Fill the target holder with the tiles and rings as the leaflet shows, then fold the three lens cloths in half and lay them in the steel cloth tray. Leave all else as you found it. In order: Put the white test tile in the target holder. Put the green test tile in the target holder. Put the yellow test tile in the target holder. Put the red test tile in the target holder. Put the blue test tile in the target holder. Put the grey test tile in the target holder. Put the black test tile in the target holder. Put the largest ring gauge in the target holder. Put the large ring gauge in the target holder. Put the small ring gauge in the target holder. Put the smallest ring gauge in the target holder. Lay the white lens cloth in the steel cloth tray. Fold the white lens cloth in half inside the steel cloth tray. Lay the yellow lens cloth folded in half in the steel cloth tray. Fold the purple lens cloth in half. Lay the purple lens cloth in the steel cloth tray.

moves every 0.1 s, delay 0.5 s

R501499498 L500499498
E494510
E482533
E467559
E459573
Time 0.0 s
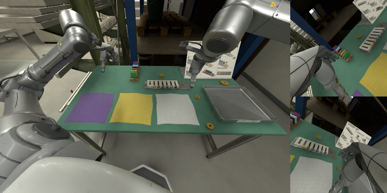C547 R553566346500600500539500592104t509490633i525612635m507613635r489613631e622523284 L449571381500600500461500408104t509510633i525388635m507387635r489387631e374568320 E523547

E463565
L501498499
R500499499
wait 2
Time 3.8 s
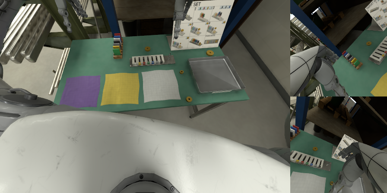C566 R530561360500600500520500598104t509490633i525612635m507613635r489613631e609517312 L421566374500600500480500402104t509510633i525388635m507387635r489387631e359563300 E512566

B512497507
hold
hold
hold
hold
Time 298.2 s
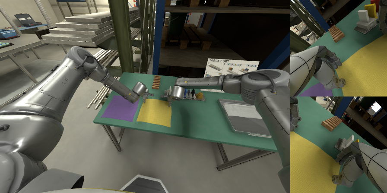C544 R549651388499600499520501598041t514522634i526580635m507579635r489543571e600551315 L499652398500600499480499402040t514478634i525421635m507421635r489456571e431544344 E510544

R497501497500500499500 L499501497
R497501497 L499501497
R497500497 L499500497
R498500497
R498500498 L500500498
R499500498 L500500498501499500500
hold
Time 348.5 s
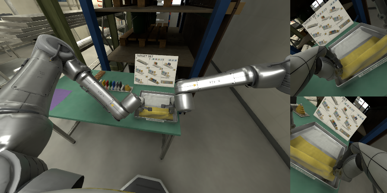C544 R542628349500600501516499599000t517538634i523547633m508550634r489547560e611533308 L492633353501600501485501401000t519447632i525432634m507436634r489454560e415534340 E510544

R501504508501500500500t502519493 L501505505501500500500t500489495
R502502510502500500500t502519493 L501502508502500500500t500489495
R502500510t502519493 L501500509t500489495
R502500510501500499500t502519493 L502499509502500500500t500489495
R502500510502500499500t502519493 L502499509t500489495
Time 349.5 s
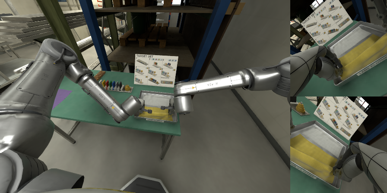C544 R542632352501600502515498599000t517538634i524547633m508550634r489547560e610536309 L492637355500600503485503401000t519447632i525432634m507436634r489454560e416537341 E510544

R501503509502500500500t502519493 L501503508502500500500t500489495
R501504509502500500500t502519493 L501504508502500500500t500489495
R502504509t502519493 L501503508502500499500t500489495
R502504509502500500500t502519493 L501503508502500499500t500489495
R502504509t502519493 L501504507502500500500t500489495
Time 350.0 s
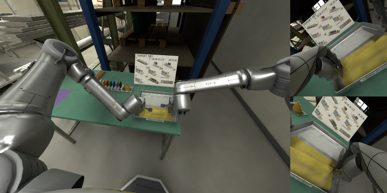C544 R543634358501600505515495599000t517538634i524547633m508550634r489547560e609537310 L493637360501600505485505401000t519447632i525432634m507436634r489454560e417537341 E510544

R502505509502500499500t502519493 L502504507502500500500t500489495
R502506508502500499500t502519493 L502504507502500499500t500489495
R501506507502500500500t502519493 L501505507502500499500t500489495
R501506508502500500500t502519493 L501506507502500500500t500489495e504505502
R501506508502500500500t502519493 L501505507502500500500t500489495e505503502
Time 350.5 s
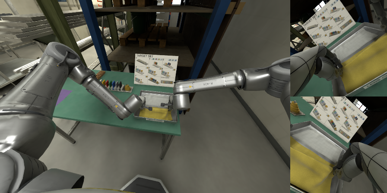C544 R544636363501600508515492599000t517538634i524547633m508550634r489547560e608539311 L494640365502600508485508401000t519447632i525432634m507436634r489454560e417540342 E510544

R502507508502500500500t502519493 L501505507502500500500t500489495
R502507507503500500500t502519493 L501505507502500500500t500489495
R501506507t502519493 L501505507502500499500t500489495
R501506507502500499500t502519493 L501505506503500499500t500489495
R501507507503500499500t502519493 L501506505503500499500t500489495
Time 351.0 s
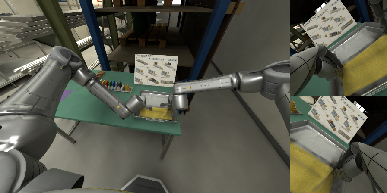C544 R545640368502599511515489598000t517538634i524548633m508550634r489547560e607543312 L495643369502599511485512402000t519447632i525432634m507436634r489454560e419543342 E510544

R501508506503500500500t502519493 L501507502503500500500t500489495
R501508502503500500500t502519493 L500507499502500500500t500489495
R500508496t502519493 L499507495t500489495
R499508492t502519493 L499506492t500489495
R499507490t502519493 L498505490t500489495
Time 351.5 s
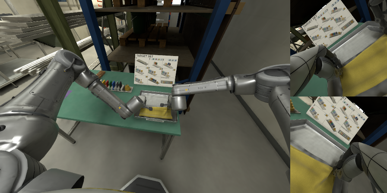C544 R545644373502599514515486598000t517538634i524548633m508550634r489547560e605546313 L495646373503599515485515402000t519447632i525432634m507436634r489454560e419546342 E510544

R499506490t502519493 L498505491t500489495e504504501
R499504492t502519493 L499504493t500489495e504501501
R499503494t502519493 L500502495t500489495e501503500
R500501496t502519493 L500501496t500489495e501503500
R500501497t502519493 Lt500489495
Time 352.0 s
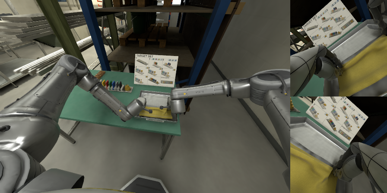C544 R545649373503598517515483597000t517538634i524547633m508550634r489547560e605550313 L495650373503598517485518403000t519447632i525432634m507436634r489454560e419551342 E510544

Rt502519493 Lt500489495
Rt502519493 Lt500489495
Rt502519493 Lt500489495
Rt502519493 Lt500489495
R500499499t502519493 L499498499t500489495
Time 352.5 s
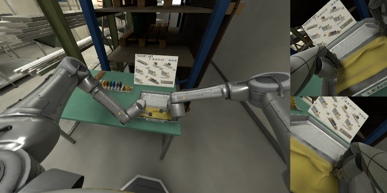C544 R545651370503598517515482597000t517538634i524548633m508550634r489547560e605553313 L495653370503598517485518403000t519447632i525432634m507436634r489454560e420553343 E510544

R500497498t502519493 L499497499t500489495
R500494498499500500500t502519493 L500495498499500500500t500489495
R500490497t502519493 L500492497t500489495
R500488497499500500500t502519493 L500490497498500501500t500489495
R499488496498500500500t502519493 L499489497t500489495
R499488496t502519493 L499489498498500500500t500489495
R500488496498500500500t502519493 L499490497t500489495
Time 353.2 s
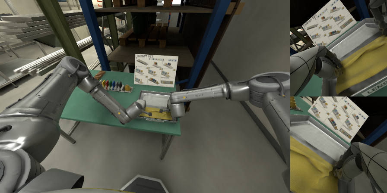C544 R545650370503599517515483597000t517538634i524548633m508550634r489547560e605551313 L494652369503599517485517403000t519447632i525432634m507436634r489454560e419552342 E510544

R500489495t502519493 L499490496498500501500t500489495
R499490493498500501500t502519493 L499491495498500501500t500489495
R499490492498500501500t502519493 L500491493498500501500t500489495e502491500
R499491492498500500500t502519493 L499491493498500500500t500489495e501489500
R499491492498500500500t502519493 L499492493498500500500t500489495e499490500
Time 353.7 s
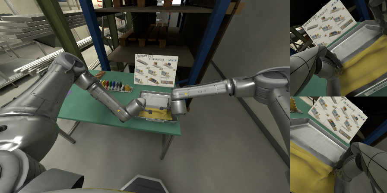C544 R545645368503599514515485598000t517539634i524548633m508550634r489547560e606547312 L494647368503599514485514402000t519447632i525432634m507436634r489454560e418548342 E510544

R498491492498500500500t502519493 L499492494498500501500t500489495
R499491491498500500500t502519493 L499492494498500501500t500489495
R499490492498500500500t502519493 L499491493498500500500t500489495
R499491492498500500500t502519493 L499492492498500500500t500489495
R499491492498500500500t502519493 L499492493498500501500t500489495
